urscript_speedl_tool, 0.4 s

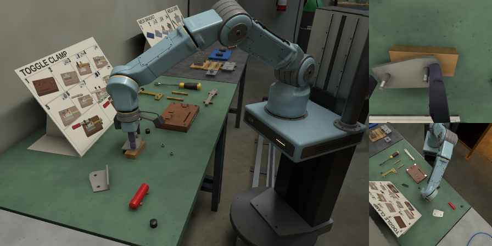R -154 476 722, 5 100 0, -2 0 -100, 72. Base. Camera 1363, 0 49 87, 100 -1 0

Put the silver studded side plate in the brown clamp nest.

speedl(in_tool([0.000, -0.001, 0.002, 0.00, 0.00, 0.00]), a=5)
rq_move(142)
set_base([0.000, 0.000, 0.000])
